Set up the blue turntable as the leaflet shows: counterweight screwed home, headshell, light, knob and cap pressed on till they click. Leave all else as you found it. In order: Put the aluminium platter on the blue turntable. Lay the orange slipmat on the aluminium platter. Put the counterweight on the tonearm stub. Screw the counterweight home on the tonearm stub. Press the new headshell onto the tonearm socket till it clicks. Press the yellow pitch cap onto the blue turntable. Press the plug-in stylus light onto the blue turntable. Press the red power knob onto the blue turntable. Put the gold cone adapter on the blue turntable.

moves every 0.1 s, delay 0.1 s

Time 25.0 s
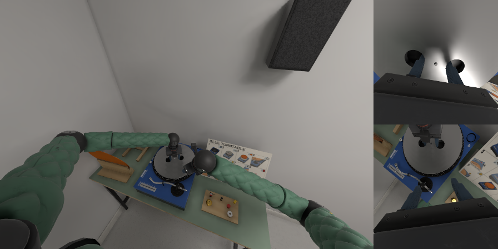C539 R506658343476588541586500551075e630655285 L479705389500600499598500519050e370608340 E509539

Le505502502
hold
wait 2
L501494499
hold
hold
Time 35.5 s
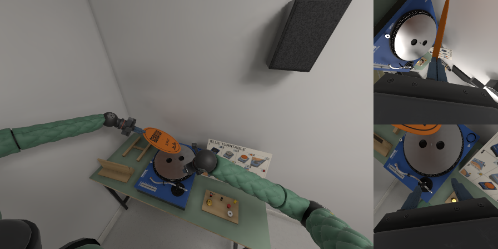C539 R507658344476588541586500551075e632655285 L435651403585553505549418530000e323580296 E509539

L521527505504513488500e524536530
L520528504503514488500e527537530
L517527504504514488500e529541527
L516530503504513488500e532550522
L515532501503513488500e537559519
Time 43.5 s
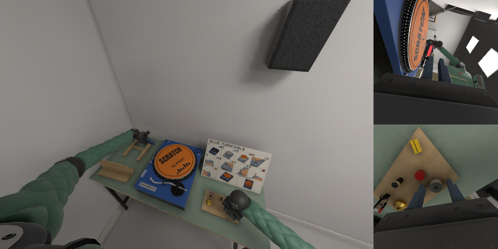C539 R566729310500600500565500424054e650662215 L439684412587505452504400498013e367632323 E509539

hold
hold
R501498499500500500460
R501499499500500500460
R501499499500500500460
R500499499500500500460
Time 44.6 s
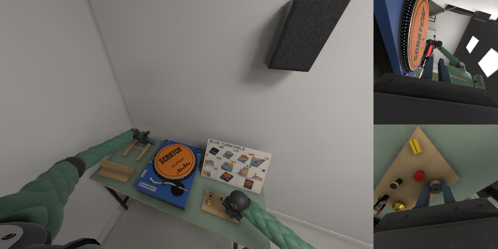C539 R566729310500600501565500424029e650662215 L439684412587505452504400498013e367632323 E509539

hold
hold
R501495499
R501490499
R500486499
R500484499500500501500
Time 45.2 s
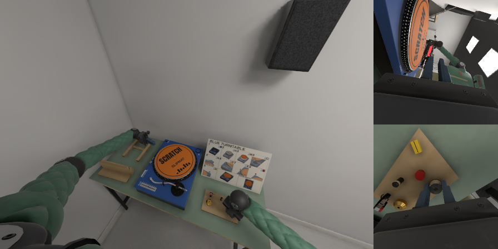C539 R566726310500600501565500424029e651661216 L439684412587505452504400498013e367632323 E509539

R500485499499500502500
R498486500499501503500e498502502
R496487500499503505500
R494489500499504507500
R490487501499506510500
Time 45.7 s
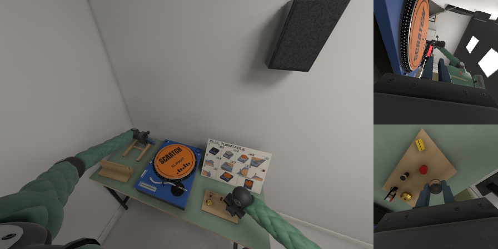C539 R564719310492600499562504422029e651661215 L439684412587505452504400498013e367632323 E509539

R487485502498507513500
R484483503498507515500
R482483504498508516500
R481484504498509516500e488510494
R480484504498509516500e485512494
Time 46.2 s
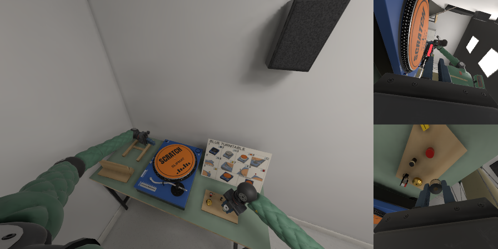C539 R555711312465594498547516413029e648663211 L439684412587505452504400498013e367632323 E509539

R479485505498509516500e484511495
R478487505498508516500e483511495
R478487506498508516500e482513495
R477487506497509517500
R477488506497509517500
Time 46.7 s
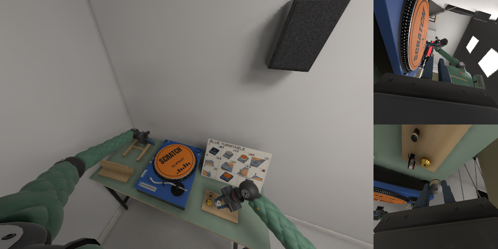C539 R542703316438579502526522406029e639669206 L439684412587505452504400498013e367632323 E509539

R478489506498509516500
R477489507498509516500
R477490507498509517500e471516492
R477490507498509517500e468516490
R477491507498509516500e468515491
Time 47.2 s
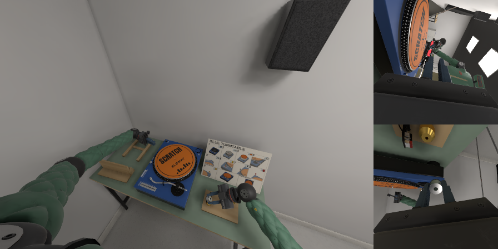C539 R529698320418556511502522403029e626677199 L439684412587505452504400498013e367632323 E509539

R478492507498509516500e468514492
R478492507498508516500e467514492
R478493507498509517500
R478494508498509517500
R479495507498509516500
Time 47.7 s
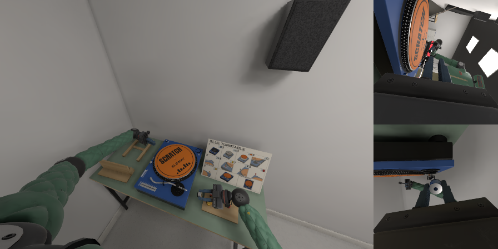C539 R517695325407530524480515403029e608683192 L440684412587505452504400498013e368632323 E509539

R479496507498509516500
R481498507498508515500
R483500506498507514500e460509495
R488500505498506511500e466507496
R491500503499505509500
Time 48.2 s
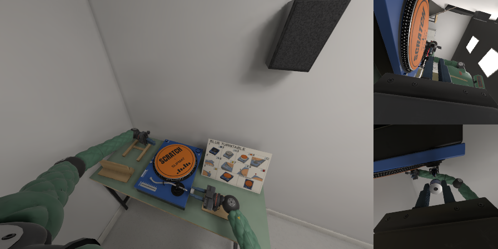C539 R507695329407506536464503407029e588688186 L440684412587505452504400498013e368632324 E509539

R494500502499503506500
R497500501499502503500
R499499500500501502500
hold
hold
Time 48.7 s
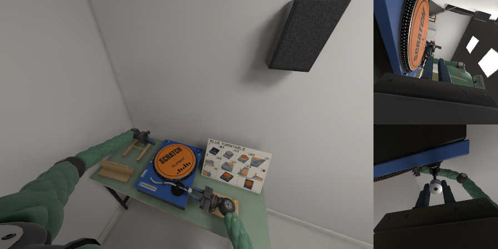C539 R505695330408500539461500408029e583688185 L440684412587505452504400498013e368632324 E509539

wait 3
R501500499
R500502499
R499504499
R498505499
R497505500
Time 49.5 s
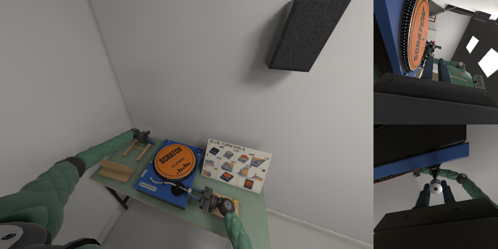C539 R505697330408500539461500408029e582688185 L440684412587505452504400498013e368632324 E509539

R496503501501499500500
R495501501
R495499501
R496498500
R498498500
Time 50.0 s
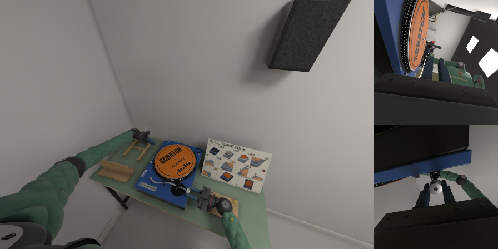C539 R502699331408501539461501408029e581689187 L440684412587505452504400498013e368632323 E509539

R499498499
hold
hold
R498498499
R496498500
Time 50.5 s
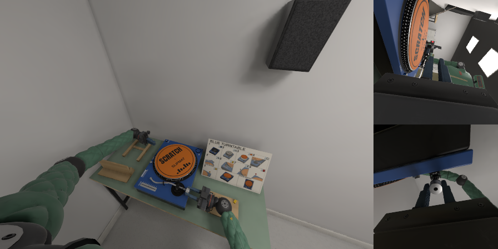C539 R501699331408501539461501408029e580689187 L440684412587505452504400498013e368632323 E509539

R494498501500500501500
R493498502
R494498501
R496498500
hold
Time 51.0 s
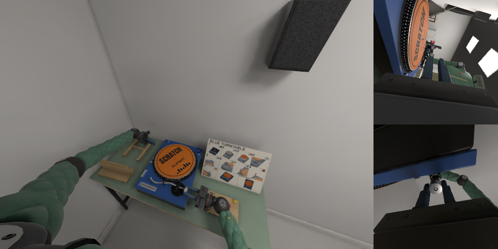C539 R499699333408500539461500408029e579689188 L440684412587505452504400498013e368632324 E509539

hold
hold
R496498501482500508500e496502507
R496498501463500516500e498502507
R496498501457500519500e500501508
